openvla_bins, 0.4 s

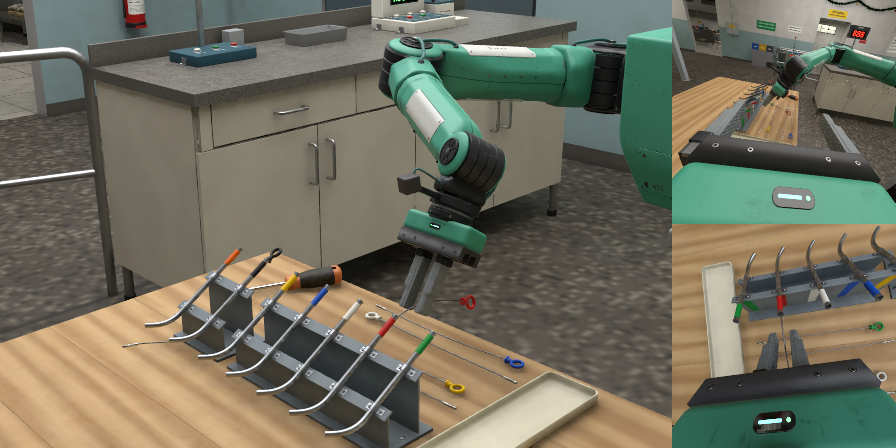R 109 108 1264, -37 93 -5, -68 -24 69, 18. L 408 2 1033, -75 -14 65, 66 -24 71, 110. Camera 1492, -2 -94 -35

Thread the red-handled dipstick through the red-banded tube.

146 123 144 101 112 151 32 128 128 128 128 128 128 255
